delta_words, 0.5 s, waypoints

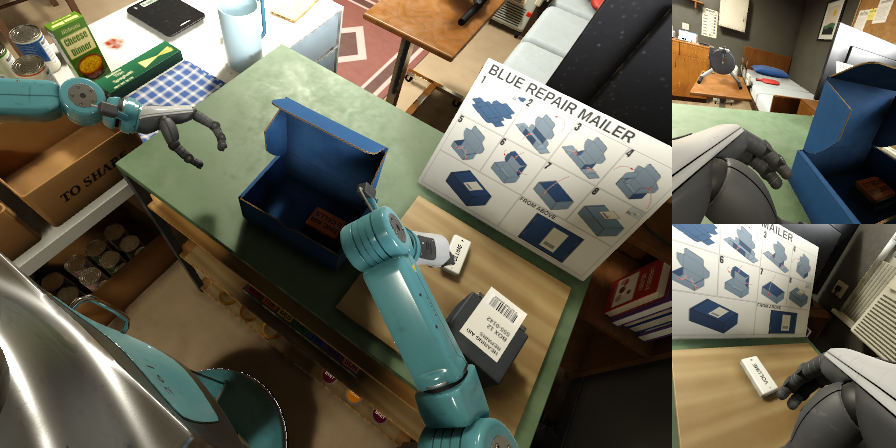R 193 601 286, 1 97 24, 100 -1 2, 58, tips 15 10 124, 21 83 126, 4 83 126. L -202 598 498, 67 57 -48, -58 0 -81, 47, tips 15 -16 124, 21 -78 125, 4 -78 125. Base. Camera 720, 8 86 50, 100 -9 0

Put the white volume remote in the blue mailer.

R right 128 away 56 tipaway 2 cw 31 open 1t500500500i500500500m500500500 L right 0 open 1t500500500i500500500m500500500
